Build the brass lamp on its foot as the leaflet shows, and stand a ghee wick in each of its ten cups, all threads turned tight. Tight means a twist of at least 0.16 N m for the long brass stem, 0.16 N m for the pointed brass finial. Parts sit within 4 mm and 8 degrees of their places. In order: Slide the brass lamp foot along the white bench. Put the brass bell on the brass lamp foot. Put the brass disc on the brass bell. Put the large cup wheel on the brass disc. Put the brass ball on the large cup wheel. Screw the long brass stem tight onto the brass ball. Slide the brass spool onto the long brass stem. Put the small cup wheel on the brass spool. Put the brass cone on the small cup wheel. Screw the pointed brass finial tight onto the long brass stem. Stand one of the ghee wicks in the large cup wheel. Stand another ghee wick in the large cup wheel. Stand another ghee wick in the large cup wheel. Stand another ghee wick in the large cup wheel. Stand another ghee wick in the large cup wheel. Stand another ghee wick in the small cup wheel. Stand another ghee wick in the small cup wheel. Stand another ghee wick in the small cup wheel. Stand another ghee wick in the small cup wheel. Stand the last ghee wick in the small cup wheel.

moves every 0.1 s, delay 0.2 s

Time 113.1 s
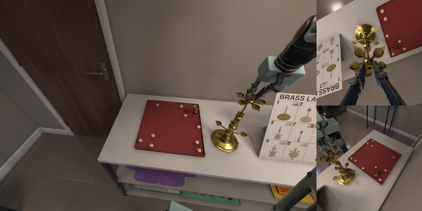C544 R605589358511594533404500530022e553501264

R500508500
R500512500
R500518500
R500527500
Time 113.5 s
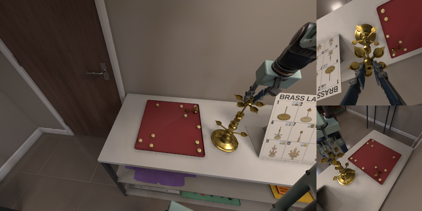C544 R605593358511594533404500530022e553502265

R500533499
R500527499
R500517499
R500508499
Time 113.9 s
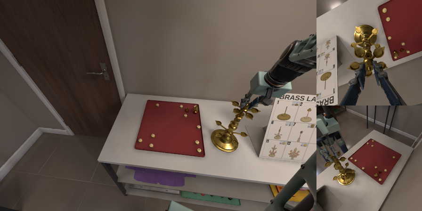C544 R605606358511594533404500530022e555503269

R500504500500500500515
hold
hold
hold
